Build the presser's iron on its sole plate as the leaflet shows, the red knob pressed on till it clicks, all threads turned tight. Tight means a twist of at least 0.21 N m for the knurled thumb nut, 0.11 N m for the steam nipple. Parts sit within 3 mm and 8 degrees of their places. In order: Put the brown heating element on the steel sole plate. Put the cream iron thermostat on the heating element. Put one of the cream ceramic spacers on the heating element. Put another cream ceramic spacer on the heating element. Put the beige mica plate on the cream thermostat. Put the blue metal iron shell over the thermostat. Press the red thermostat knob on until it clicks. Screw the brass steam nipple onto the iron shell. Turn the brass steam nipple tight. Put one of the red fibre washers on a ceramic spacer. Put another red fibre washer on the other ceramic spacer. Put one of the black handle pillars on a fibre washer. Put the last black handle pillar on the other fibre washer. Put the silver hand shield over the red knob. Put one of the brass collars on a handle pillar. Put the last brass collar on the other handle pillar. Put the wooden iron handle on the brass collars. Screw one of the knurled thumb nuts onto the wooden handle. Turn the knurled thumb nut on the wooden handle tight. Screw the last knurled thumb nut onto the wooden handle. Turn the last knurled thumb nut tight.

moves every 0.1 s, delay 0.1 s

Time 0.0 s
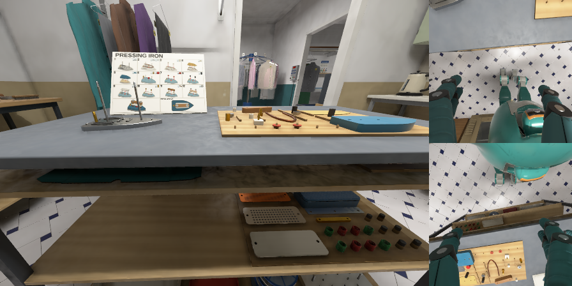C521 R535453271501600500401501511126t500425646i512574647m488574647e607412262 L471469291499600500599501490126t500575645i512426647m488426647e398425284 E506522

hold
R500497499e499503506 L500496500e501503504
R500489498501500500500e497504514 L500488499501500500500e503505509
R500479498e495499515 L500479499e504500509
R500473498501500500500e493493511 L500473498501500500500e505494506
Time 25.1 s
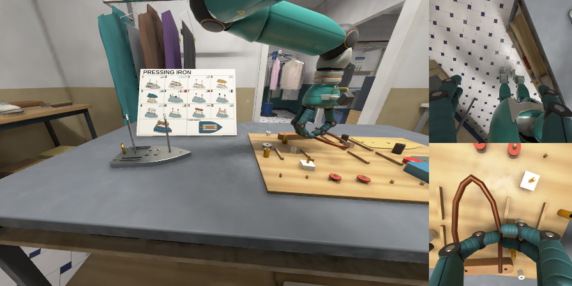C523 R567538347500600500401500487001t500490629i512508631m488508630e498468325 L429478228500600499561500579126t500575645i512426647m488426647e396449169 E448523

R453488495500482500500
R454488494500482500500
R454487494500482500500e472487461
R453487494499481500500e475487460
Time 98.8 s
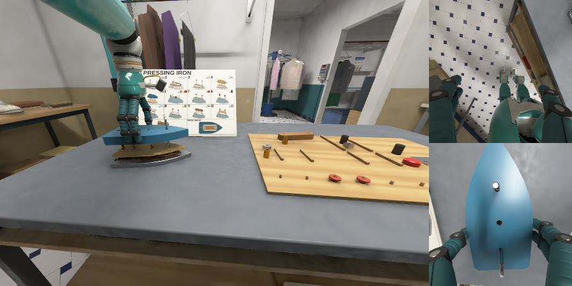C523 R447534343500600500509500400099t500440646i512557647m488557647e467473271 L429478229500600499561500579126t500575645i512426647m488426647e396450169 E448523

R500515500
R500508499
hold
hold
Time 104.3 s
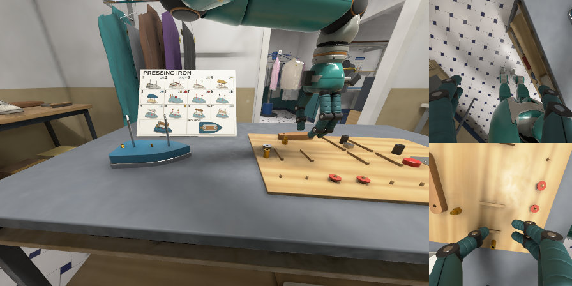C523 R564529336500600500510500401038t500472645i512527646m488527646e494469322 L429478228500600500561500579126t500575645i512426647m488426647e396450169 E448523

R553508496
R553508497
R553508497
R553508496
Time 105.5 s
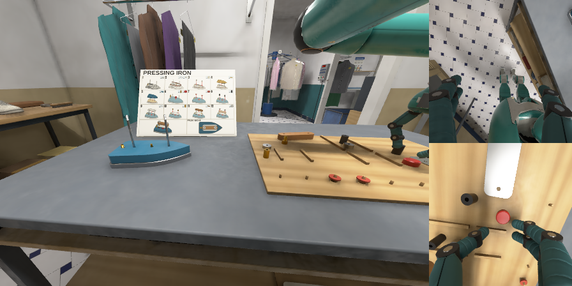C523 R628540332499600500511500401038t500472645i512527646m488527646e556474341 L429478228500600500561500579126t500575645i512426647m488426647e396450169 E448523

R503501500
hold
hold
R499502500500498499500
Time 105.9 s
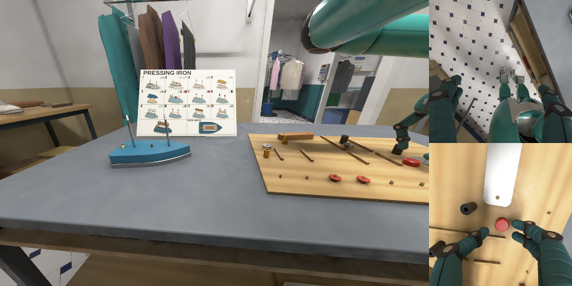C523 R630541332500600500511500401038t500472645i512527646m488527646e557474341 L429478228500600499561500579126t500575645i512426647m488426647e396450169 E448523

R498505499500497500500
R497510499501496500500
R498513499501496500500
R498514500
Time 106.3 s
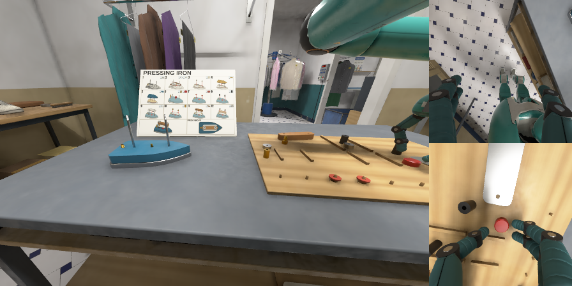C523 R629543331500600500515500401038t500472645i512527646m488527646e556475341 L429478228500600499561500579126t500575645i512426647m488426647e396450169 E448523

R499511500
R500506500
R500502500
hold
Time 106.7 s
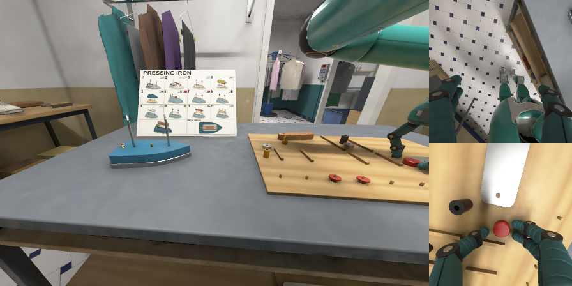C523 R629547331500600501517501401038t500472645i512527646m488527646e556477341 L429478228500600499561500579126t500575645i512426647m488426647e396450169 E448523

Rt500504500i500496500m500496500
Rt500505500
Ri500496500m500496500
Rt500505500i500496500m500496500
Rt500505500i500496500m500496500
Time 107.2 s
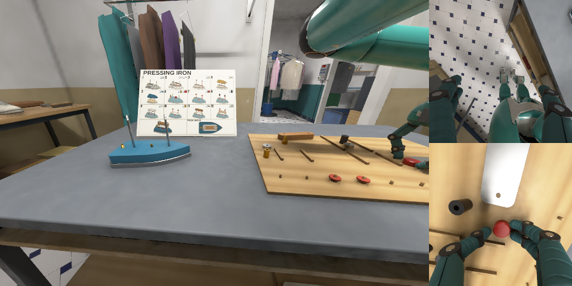C523 R629548331500600501517501401030t500476645i512524646m488524646e556477341 L429478228500600499561500579126t500575645i512426647m488426647e396450169 E448523

Rt500505500i500496500m500496500
Rt500499500i500501500m500496500
Rt500499500i500501500m500496500
Rt500506498i500496499m500497499
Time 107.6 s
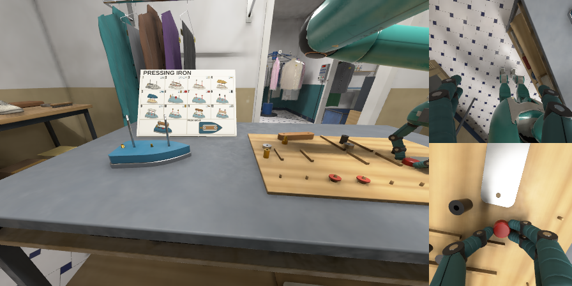C523 R629548331500600501517501401024t500479646i512521647m488520647e556477341 L429478228500600499561500579126t500575645i512426647m488426647e396450169 E448523

Rt500516494i500488497m500492497
Rt500517494m500491497
Rt500517494i500487496m500489496
Rt500517493i500486495m500488495
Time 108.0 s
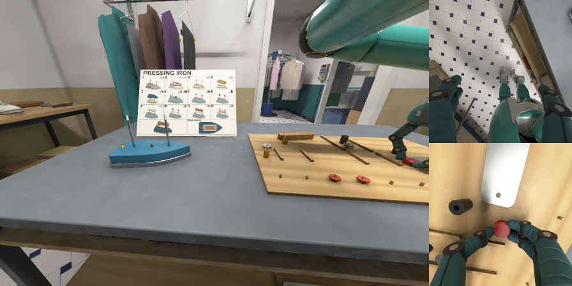C523 R629548331500600501517501401021t500481645i512521647m488519646e556477341 L429478228500600499561500579126t500575645i512426647m488426647e396450169 E448523

hold
Ri500485495
R500499500m500488496
R500492500
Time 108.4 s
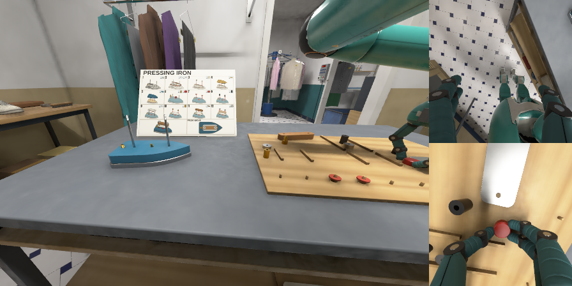C523 R629548331500600501517501401020t500482645i512521646m488518646e556477341 L429478228500600499561500579126t500575645i512426647m488426647e396450169 E448523

R498483500
R486477501
R471476502499500500500
R457481503t500517493i500484495m500487496
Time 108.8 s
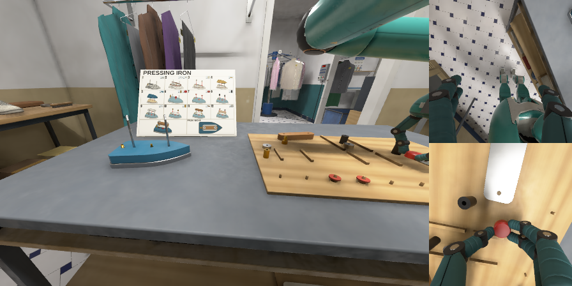C523 R627541331500600501517501401020t500482645i512521646m488518646e553475342 L429478228500600499561500579126t500575645i512426647m488426647e396450169 E448523

R449488504500501500500t500520491i500482493m500485494
R445491505t500522490i500481493m500483494
R445491504499501500500t500523489i500480492m500482493e443499488
R445492504
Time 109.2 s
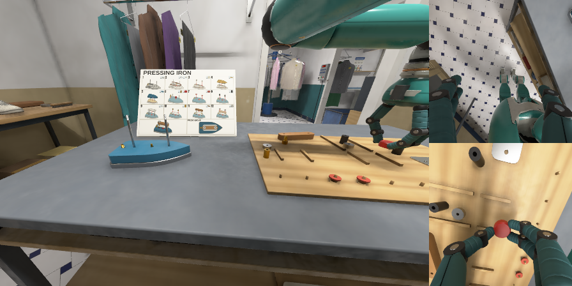C523 R603534333501600501516500401020t500482645i512520646m488518646e525473338 L429478228500600499561500579126t500575645i512426647m488426647e396450169 E448523

R445492505
R446491505499501501500
R446491504
R445492504500501500500
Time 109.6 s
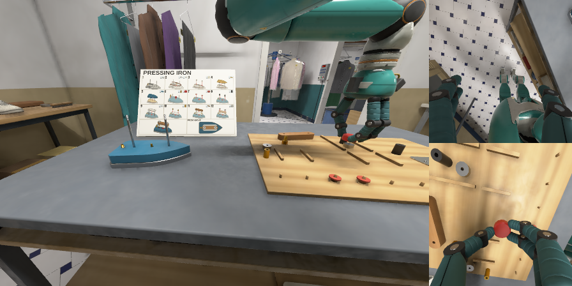C523 R582531335501600499515499401020t500482645i512520646m488518646e507471331 L429478228500600499561500579126t500575645i512426647m488426647e396449169 E448523

R445492504500501500500
R445492504
R446491505499501500500
R446491504
